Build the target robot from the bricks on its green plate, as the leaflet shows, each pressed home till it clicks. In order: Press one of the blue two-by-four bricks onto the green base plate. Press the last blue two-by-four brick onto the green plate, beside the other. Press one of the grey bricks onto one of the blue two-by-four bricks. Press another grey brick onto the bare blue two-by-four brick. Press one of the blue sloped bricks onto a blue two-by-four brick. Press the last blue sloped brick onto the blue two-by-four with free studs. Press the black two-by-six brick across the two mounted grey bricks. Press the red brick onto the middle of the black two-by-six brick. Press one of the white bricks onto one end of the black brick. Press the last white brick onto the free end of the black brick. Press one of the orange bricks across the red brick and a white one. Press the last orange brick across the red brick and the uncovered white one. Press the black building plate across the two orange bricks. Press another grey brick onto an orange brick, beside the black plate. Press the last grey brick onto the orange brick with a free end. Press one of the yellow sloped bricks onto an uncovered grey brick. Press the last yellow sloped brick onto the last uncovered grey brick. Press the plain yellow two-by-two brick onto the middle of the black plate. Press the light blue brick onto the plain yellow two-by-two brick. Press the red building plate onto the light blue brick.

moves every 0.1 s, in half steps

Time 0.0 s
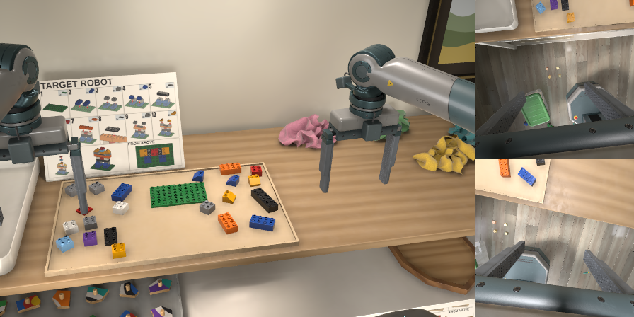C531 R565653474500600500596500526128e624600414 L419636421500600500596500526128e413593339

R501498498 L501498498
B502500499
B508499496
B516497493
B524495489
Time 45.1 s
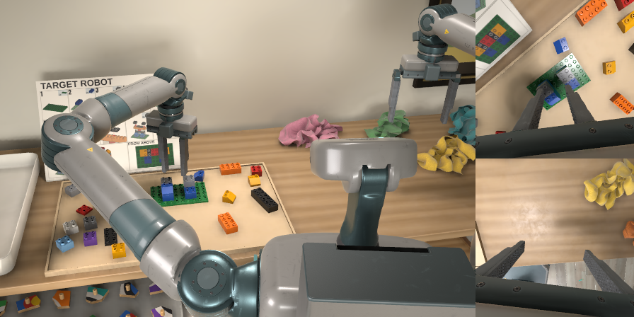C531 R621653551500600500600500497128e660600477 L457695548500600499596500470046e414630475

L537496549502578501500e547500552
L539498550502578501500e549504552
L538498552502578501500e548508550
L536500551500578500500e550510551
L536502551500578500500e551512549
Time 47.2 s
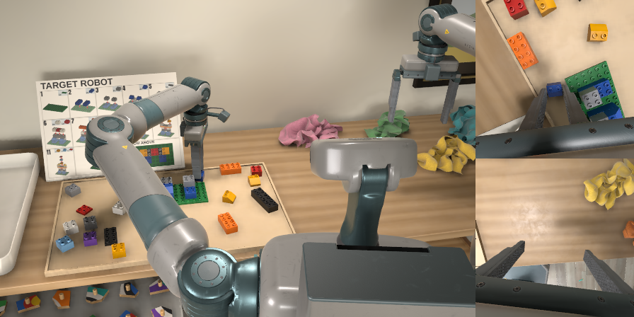C531 R621653551500600500600500497128e660600476 L472709569500600500492500400034e430640494

L501504498500500500466
hold
L499494497
L499480497
L499462497502496501500
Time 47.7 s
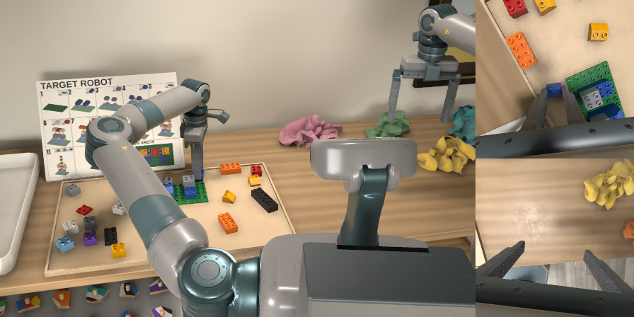C531 R621653551500600500600500497128e660600476 L471710569500600500492500400030e430640494

L501452498500480500500e512472499
L502450495500460500500
L500450489500442500500
L498450484500432500500
L497450477500428500500
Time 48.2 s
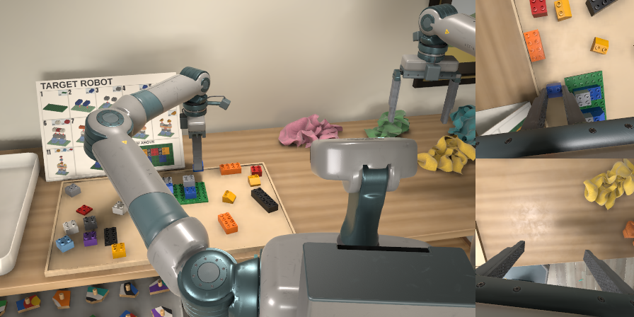C531 R621653551500600500600500497128e660600476 L471700568500600501519501402030e430635492

L498454471498426499500
L497460463498424499500e489472480
L495466458498424499500e486472476
L495474452500424500500
L494482449500426500500
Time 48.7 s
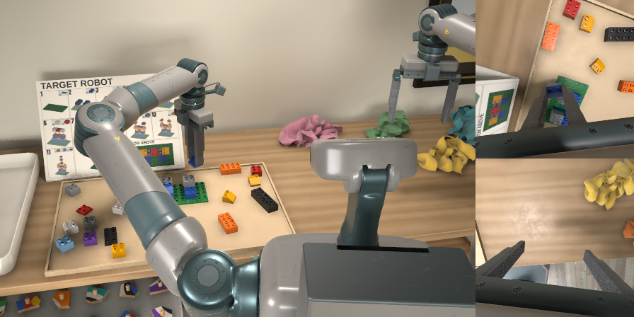C531 R621653551500600500600500497128e660600476 L471693561500600501567500425030e427629487

L493490447498426499500
L493494447498426499500e474488471
L494498445498424499500e474490471
L494498445498424499500e474486469
L494502445498424499500
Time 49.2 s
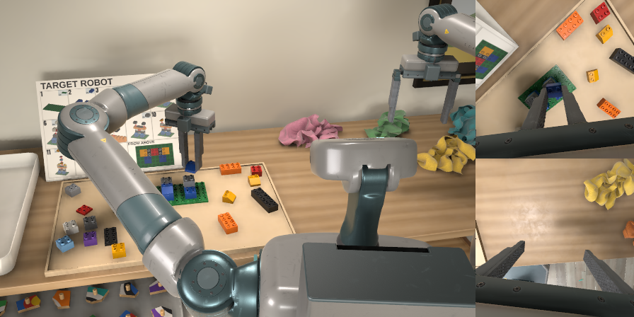C531 R621653551500600500600500497128e660600476 L469692550500600500595500470030e421626480

L494508449498426499500
L496518461500430500500
L497530477500438500500
L500540489500456500500
L501546494e499514506
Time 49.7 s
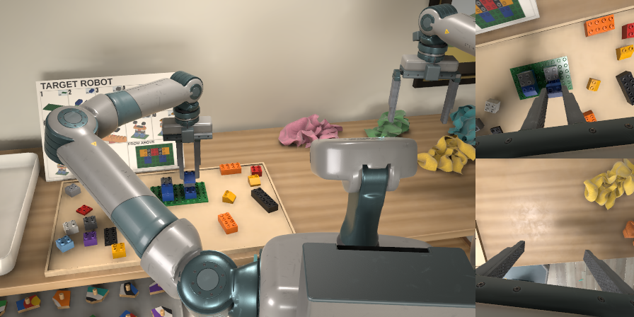C531 R621653551500600500600500497128e660600476 L468696543500600500599500516030e416626475

L502536496
hold
hold
hold
hold
L500504500
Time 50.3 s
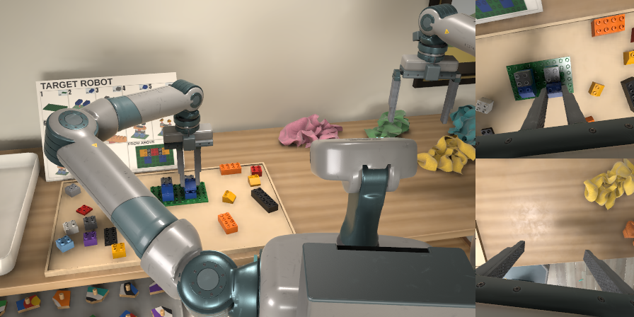C531 R621653551500600500600500497128e660600476 L468701543500600500598500520030e416628476

L498508504
L498510504
L498510504
L501506503
L502504501
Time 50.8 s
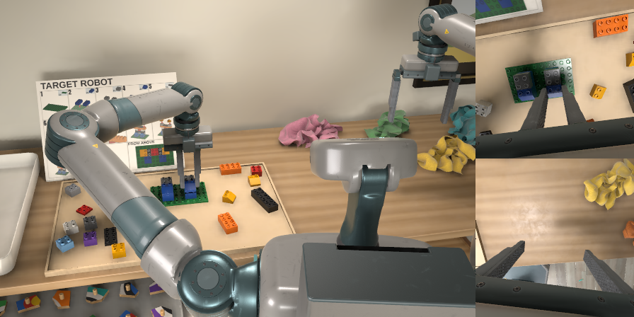C531 R621653551500600500600500497128e660600476 L468703544500600500598500520030e416629476

L501500498
L499502497
L499512497
L499524497
L501524498
